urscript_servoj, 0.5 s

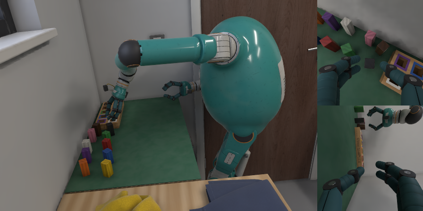R joints -12 12 -23 121 74 -20 -69, 367 -29 887, 75 66 2, -1 -1 100, 23, tips 0 -20 146, 12 19 147, -12 20 147. L joints 91 67 -97 109 -121 81 32, 504 335 905, 34 43 -84, 79 -61 0, 40, tips 0 29 145, 12 -28 147, -12 -28 147. Torso joints 482. Base. Camera -184 1209 1415, 40 -82 -41, -91 -40 -10
servoj([-0.2168, 0.2022, -0.4005, 2.1190, 1.2881, -0.3519, -1.2113]) # right
rq_move(209) # right
set_thumb([0.000, -0.020, 0.146]) # right
set_index([0.012, 0.019, 0.147]) # right
set_middle([-0.012, 0.020, 0.147]) # right
servoj([1.5836, 1.1691, -1.6860, 1.9102, -2.1103, 1.4111, 0.5606]) # left
rq_move(174) # left
set_thumb([0.000, 0.029, 0.145]) # left
set_index([0.012, -0.028, 0.147]) # left
set_middle([-0.012, -0.028, 0.147]) # left
set_torso([0.482])
set_base([0.000, 0.000, 0.0000])

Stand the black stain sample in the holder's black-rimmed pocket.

servoj([-0.2167, 0.2027, -0.4010, 2.1189, 1.2896, -0.3512, -1.2126]) # right
set_thumb([0.000, -0.021, 0.146]) # right
set_index([0.012, 0.020, 0.147]) # right
servoj([1.5010, 1.1110, -1.7050, 1.8383, -2.1813, 1.3630, 0.6059]) # left
set_middle([-0.012, -0.028, 0.146]) # left
